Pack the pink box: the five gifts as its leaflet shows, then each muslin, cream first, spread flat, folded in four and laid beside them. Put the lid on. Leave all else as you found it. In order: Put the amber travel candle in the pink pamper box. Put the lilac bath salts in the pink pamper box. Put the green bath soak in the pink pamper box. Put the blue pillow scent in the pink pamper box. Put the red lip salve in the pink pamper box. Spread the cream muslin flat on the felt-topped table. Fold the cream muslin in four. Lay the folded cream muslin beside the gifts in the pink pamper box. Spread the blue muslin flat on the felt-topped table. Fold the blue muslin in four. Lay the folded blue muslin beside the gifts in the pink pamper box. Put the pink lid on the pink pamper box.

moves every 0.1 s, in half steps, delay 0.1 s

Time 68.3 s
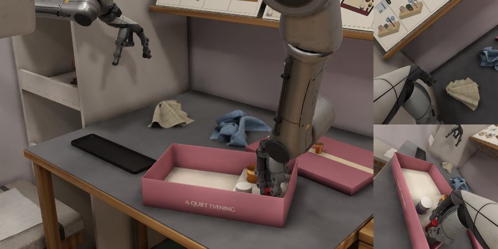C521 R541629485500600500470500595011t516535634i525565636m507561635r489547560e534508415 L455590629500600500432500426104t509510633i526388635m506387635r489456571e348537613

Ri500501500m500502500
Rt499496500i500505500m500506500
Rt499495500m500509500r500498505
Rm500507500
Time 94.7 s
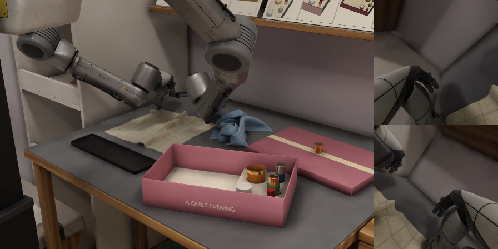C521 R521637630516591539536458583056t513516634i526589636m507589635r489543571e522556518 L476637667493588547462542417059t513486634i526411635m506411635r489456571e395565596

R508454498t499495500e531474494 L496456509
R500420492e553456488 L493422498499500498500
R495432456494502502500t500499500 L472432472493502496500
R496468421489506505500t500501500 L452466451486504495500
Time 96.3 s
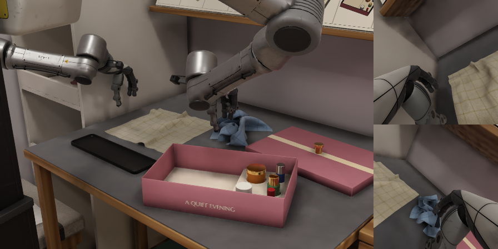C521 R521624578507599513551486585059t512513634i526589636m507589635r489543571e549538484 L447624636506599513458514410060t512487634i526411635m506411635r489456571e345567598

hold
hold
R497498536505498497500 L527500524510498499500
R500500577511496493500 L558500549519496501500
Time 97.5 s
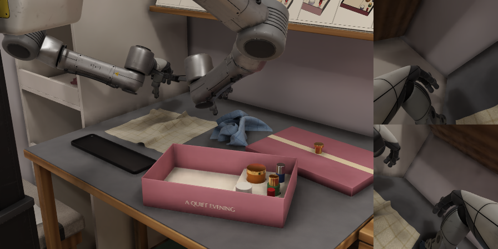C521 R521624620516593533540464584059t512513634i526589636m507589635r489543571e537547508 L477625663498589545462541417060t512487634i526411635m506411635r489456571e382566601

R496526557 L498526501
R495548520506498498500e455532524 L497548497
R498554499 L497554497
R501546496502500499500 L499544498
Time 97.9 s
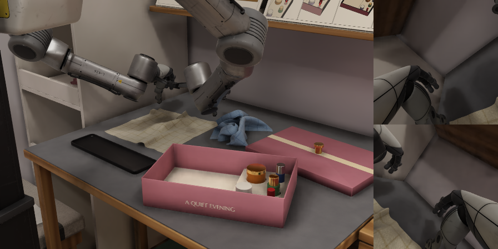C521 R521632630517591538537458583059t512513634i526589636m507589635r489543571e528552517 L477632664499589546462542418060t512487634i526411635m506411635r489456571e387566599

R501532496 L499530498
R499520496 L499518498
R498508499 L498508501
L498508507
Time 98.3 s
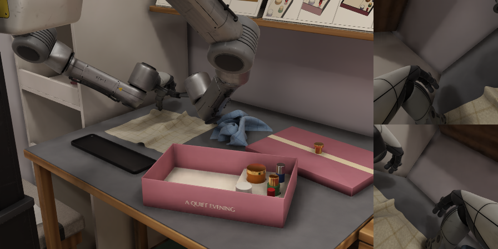C521 R521637629517591538537458583057t513515634i526589636m507589635r489543571e523556517 L477637663499589546462542418058t513485634i526411635m506411635r489456571e391567596

R501506502t499497501 L496506518
R502506501t499496501 L495508526
Rt499495501 L491508529t500502500
R504506499 L491508527
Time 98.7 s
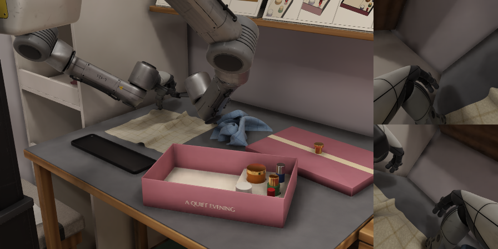C521 R521637629517591538537459583056t513516634i526589636m507589635r489543571e523556518 L477637666499589545462542417059t513486634i526411635m506411635r489456571e392566597

Rt499494500 L491506519
hold
Rt499493500 Lt499503501
Rt499493500 L495506503
R502500499t500498500i500499500m500498500 L494500502t500500501i500502500m500502500
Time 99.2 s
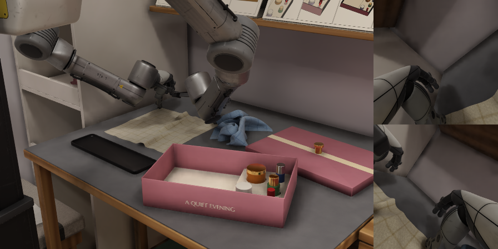C521 R521637629516591538537459583057t513516634i526589636m507589635r489543571e523556518 L477637669499589545462541417059t513486634i526411635m506411635r489456571e393565598

R497468495499502498500t500503500i500495500m500495500e521484494 L490468494500500500500t501496500i500505500m500505500
R488434487498504501500e542466487 L485436483498504501500i500505500e443496527
R468440465491508506500t500500501i500499500m500499500e539468483 L472442456488510501500t500500499i500501500m500501500e422496527
R449474441482514511500t500506499i500497499m500497499e521484486 L455474433476516504500t500494499i500503500m500503499r500500499e414500519
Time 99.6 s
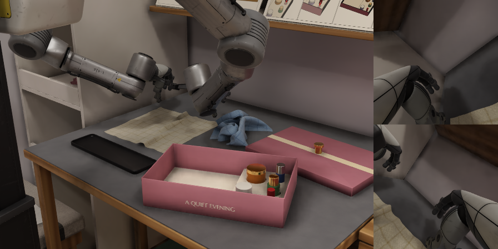C521 R520629628516592536539460583051t513517634i526584636m507585635r489543571e528553516 L475630667499590543460540417051t513483634i526416635m506415635r489456571e386565600

R438500430477518514500t500501500i500498500m500499500e508498490 L446498421470520504500t500499500i500501500m500502500r500501500e412504511
R440508429475520515500t500503500m500498500e502504491 L446506421468522504500t500497500i500502500r500501500e418498509
R440512429473520515500t500508499i500495500m500495500r500500498e496508493 L447510419468522504500t500491499i499505499m500505499r500500498e422492510
R441512427473518515500t500499500i500499500m500499500r500500501e494510493 L449510418466522505500t500501500i500501500m501500500r500499500
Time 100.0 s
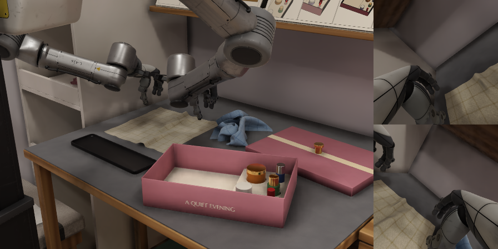C521 R508629613510597520553478582047t513519634i526583636m507583635r489543571e531551512 L465629650502597524448521417047t514480634i526417635m506417635r489457571e368566603

R441512425473518515500t500498500i500501500r500500501e492512494 L447510419466522505500i500499500
R444508430474518513500e488514495 L451508424468520504500t499505501m500498501
R461504454482512509500e490510501 L468506449480514503500r500500501
hold
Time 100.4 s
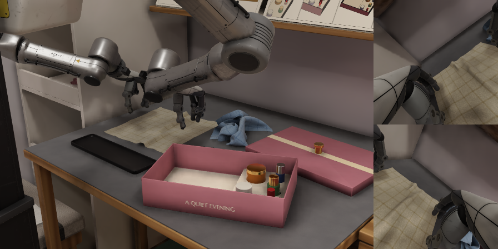C521 R497632598501600503564497576046t513519634i526582635m507582635r489543572e530554509 L455632634501600502436503423048t513481634i526417635m507417635r489456571e353563605

L498500494
L499498498498500501500
hold
hold
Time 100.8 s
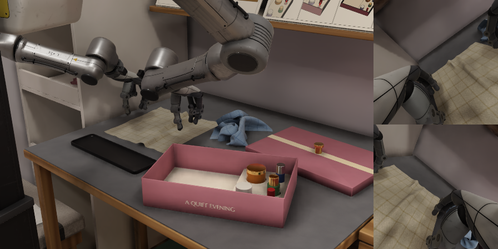C521 R496632598501600500565499576047t513519634i526583635m507582635r489543572e529554510 L455632633501600501435501424048t513481634i526417635m507417635r489456572e351562605

R501522496500498500500 L495522497500498500500
R503546495500496500500 L493544498
R503548495 L495546497500498500500
R501532498 L498530499
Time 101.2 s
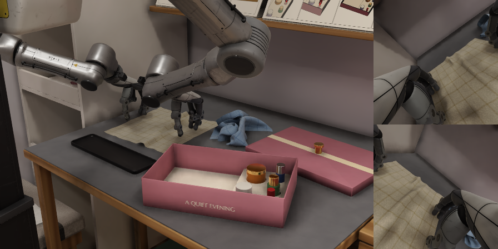C521 R496638597501600500564500577047t513519634i526583635m507582635r489543572e528556509 L454638632501600500436501423048t513481634i526417635m507418635r489456572e352564603

R499516498 L499514498
hold
L499502498
Rt500502500i500498500m500499500 Lt500498500i500501500m500502500
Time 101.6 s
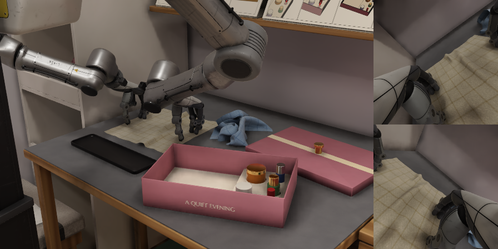C521 R496641597501600500564500577047t513519634i525583635m507582635r489543572e526558509 L454641633501600500436501423048t513481634i526417635m506418635r489456572e353565602

Rt501505500i500495500m500495500 Lt501494500i500505500m500505500
Rt501508500i500491500m500492500 Lt502491500i500508500m500509500
Rt502512500i500488500m500489500 Lt502488500i500510500m500511500
Rt502512500i500487500m500489500 Lt502488500i500511500m500512500
Rt502511500i500487500m500489500 Lt502488500i500511500m500511500
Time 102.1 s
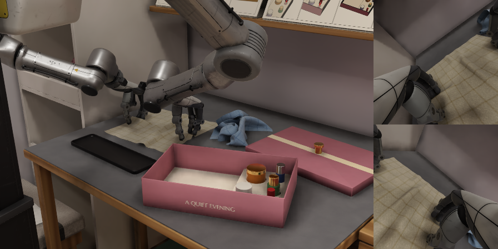C521 R496640597501600500564499577033t514524634i526575636m507573635r489543572e526558509 L454640632501600500436501423032t514475635i526426635m506427635r489456572e353565602

Rt502512500i500493499m500495500 Lt502488500i500504500m500505500
Rt501504500i500497499m500495500 Lt501493499i500504500m500504500
Rt501504500 Lt501492499i500503500
Rt500505498i499496499m500498499 Lt501486496i499506499m500506498r500500498
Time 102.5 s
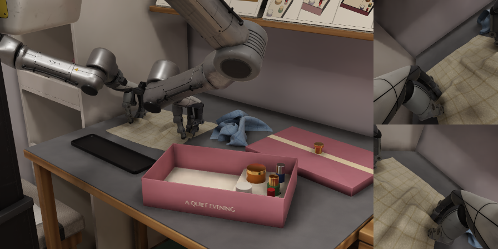C521 R496640597500600500564499577015t516534635i526567635m507565635r489543572e526558509 L454640632501600500436500423017t515468635i526434635m506435636r489456572e353565602

Rt501516495i498491498m500494497r500500497 Lt502477493i498510497m500510496r500500497
Rt503525491i498486496m499490495 Lt502478492i498509497m500511495r500500497
Rt502522492r500500497 Lt500490496i499505498m500506498r500500497
Rt500512495r500500497 Lt500495498i500503499m500503499r500500497
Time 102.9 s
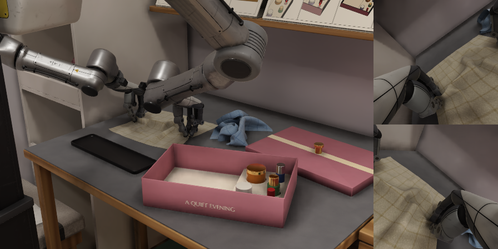C521 R496641598500600500564500577000t518546631i525560634m506558632r489543569e526558509 L454641632501600500436501423000t518455632i524440634m507442633r489456569e353565602

Rt500509496i499494498m500498499r500500497 Lt499497499i500502500m500501500r500500497
Rt500507498i499495499m500499500r500500497 Lt499500500i500501500r500500497
Rt499504499i499496499m500500501r500501497 Lt499501501i500500501m500500501r500499497
Rt499502500i500497500m500501501r500501497
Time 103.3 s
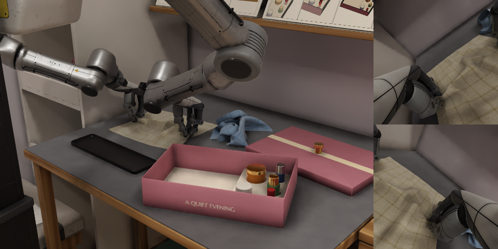C521 R496641597501600500564499577000t518546631i525560634m506557632r489544565e526558509 L454641632501600500436501423000t518456632i525440634m507442634r489456565e353565602

R499500496t499503499i500496499m500500501r500501497 L499498498t500495499i500502499m499502499r500499498
R497498497t500504499r500501497 L499498498t500493498i500504499m499504499r500499498
Rt500504499m500499500e502496506 Lt500493498
Rt500504499r500501498 Lt500494498m500504499r500499498
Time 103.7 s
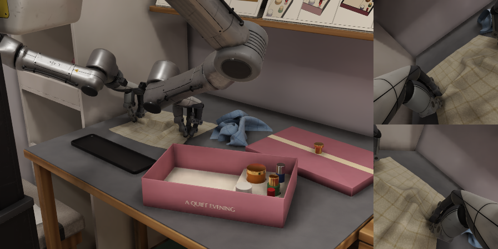C521 R496641597501600500564499577000t518545632i525560635m506558634r489545562e526558509 L454641632501600500436501423000t518456633i525441635m506442634r489455562e353565602

Rt500504499i499496499m500498499r500502499 Lt500493498
Rt500504499 Lt500493497i499504498m500504498
Rt500504499 Lt500493497
R499500498t500505499 Lt500492497
Rt500505499i499495499 L499498498t500492498i499504499
Rt500505498 Lt500492498
Rt500505498m500497499 Lt500493498
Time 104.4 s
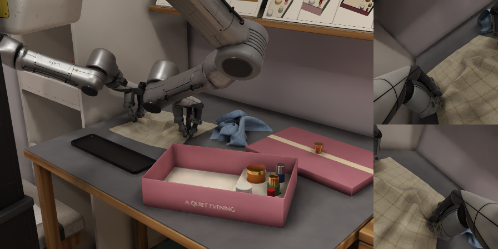C521 R496641597501600500564499577000t518546633i525560635m506557633r489547560e527557509 L454641632501600500436501423000t518456633i525441635m506443634r489454561e353565602

Rt500506498i499494498 L502498499t500493497
Rt500506498 Lt500492497
Rt500506498 Lt500492497
Rt500506498 Lt500492497
Rt500506498 Lt500492497
R499482498t500506498 L498480499t500492497
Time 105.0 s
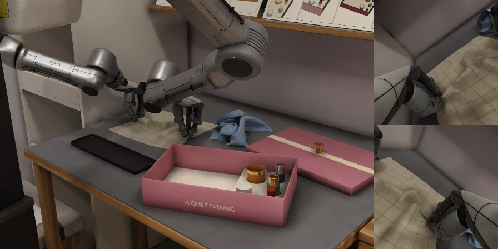C521 R496640597501600500564499577000t518545633i525559635m506556633r489547560e527557509 L454640633501600500436501423000t518456633i525441635m506443635r489454561e353565602

R499452496t500506498 L498450499t500492497
R494424493t500506498e529472501 L494422493t500492497e485472529
R487410483t500506498e531468500 L487410483t500492497e477468531
R478404473t500506498e530470496 L478404471t500492497e471468524
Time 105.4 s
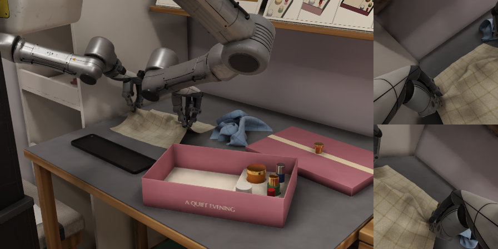C521 R495630596500600501564499577000t518545633i525559635m506556633r489547560e530555509 L453629632501600501436501423000t518456633i525441635m506443634r489454561e350562604

R471402462t500506498e526474495 L469402463t500492497e466470519
R464408450t500506498e520482491 L464408451t500492497e464474514
R458422435500502500500t500506498e513492486 L461424438499502502500t500492497
R456446419500506500500t500506498e502508477 L459448424499504502500t500492497
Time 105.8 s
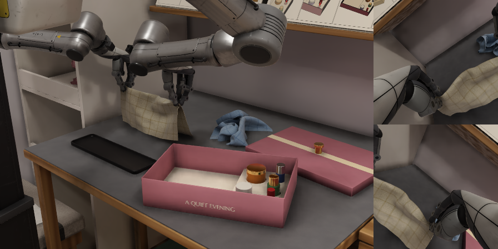C521 R489610588500600501564499577000t518545633i525559635m506556633r489547560e536549506 L447610624502600501436502423000t518456633i525441635m506443634r489454560e342556608

R452472405498506501500t500506498e491524467 L460472411499506502500t500492497
R452490397498506499500t500506498e485532460 L461488407501508502500t500492497
R451496393498508499500t500506498e479536458 L462496404501508502500t500492497
R472512425498508501500t500506498 L482512432498506501500t500492497
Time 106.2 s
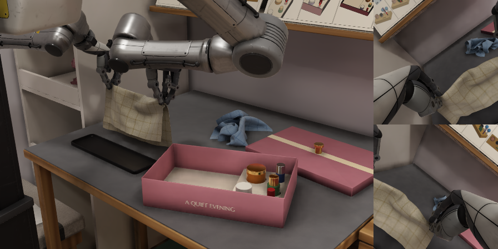C521 R480605568501600501567499574000t518545633i525559635m506556633r489547560e535553499 L439604606501600501433502426000t518456633i525441635m506443634r489454560e335557604

R509540481t500506498 L516540483498504501500t500492497
R540562527t500506498 L543562528t500492497
R554570548t500506498e512488505 L553570550t500492497
R556570554t500506498e509488512 L554570554t500492497
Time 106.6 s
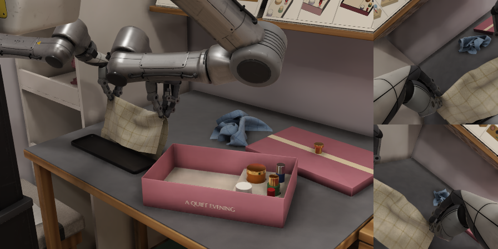C521 R482613566500600500569500572000t518545633i525559635m506556633r489547560e534556493 L443613604500600500431501428000t518456633i525441635m506443634r489454560e337561601

R553570550t500506498e504492514 L551570551t500492497
R548564547502500499500t500506498e498498515 L548564547t500492497
R545560544t500506498e494500518 L543560545t500492497
R542554543t500506498e492502519 L543554545t500492497
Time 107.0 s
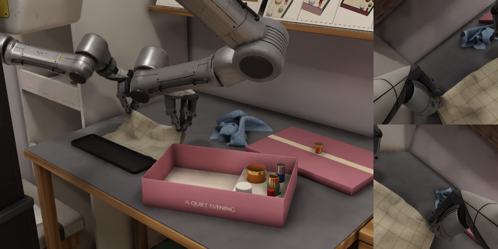C521 R493628577501600500569500572000t518545633i525559635m506556633r489547560e535555496 L454628615500600500431500428000t518456633i525441635m506443634r489454560e347564602

R542548543t500506498e492500519 L542548543t500492497
R540538541t500506498e493500520 L540538541t500492497
R539526539t500506498e495498522 L537526538t500492497
R528516528t500506498e498498517 L528514528t500492497
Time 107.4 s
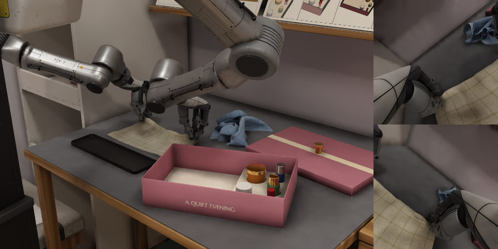C521 R502638586500600500569500572000t518545633i525559635m506556633r489547560e533555500 L462638624500600500431500428000t518456633i525441635m506443634r489454560e357565602

R514506513t500506498 L514504513t500492497
Rt500506498 Lt500492497
Rt500506498 Lt500492497
Rt500506498 L498498499t500492497
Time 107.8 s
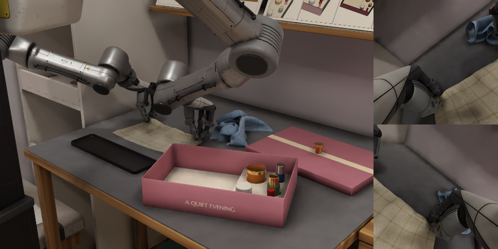C521 R505639589500600500569500572000t518545633i525559635m506556633r489547560e533554502 L465639627500600500431500428000t518456633i525441635m506443634r489454560e361566603

Rt500506498 Lt500492497
Rt500506498 Lt500492497
R498498501t500506498 L500500500t500492497
R498498501t500506498 L498500501t500492497
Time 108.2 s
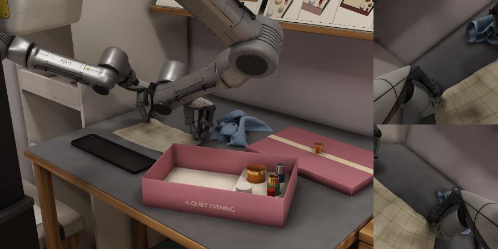C521 R505639589500600500569499572000t518545633i525559635m506556633r489547560e533554502 L465639627501600500431501428000t518456633i525441635m506443634r489454560e361566603

R500498500t500506498 Lt500492497
Rt500506498 Lt500492497
Rt500506498 L499498498t500492497
Rt500506498i499495498m500498500 Lt500493498
Rt499501499i500499499m501502500r500498502 Lt500497499i500501499m500500499r500500502
Rt498493501i500506500m501509502r500497507 Lt499506500i500494500m500493500r500502506
Rt498487501i500510500m501513501r500499508 Lt498512501i500490500m500488501r500503508
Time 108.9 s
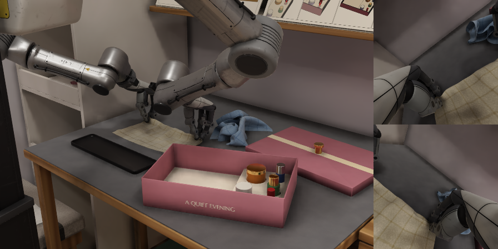C521 R505639589500600500569499572000t518545633i525559635m506556634r489547561e533554502 L465639627501600500431501428000t518456633i525441635m506443634r489454561e361566603

Rt498487502i500510501m500511502r500498509 Lt498513501i500490501m500488501r500500507
Lm500493501r500501506
Lr500500503
Rt500499500
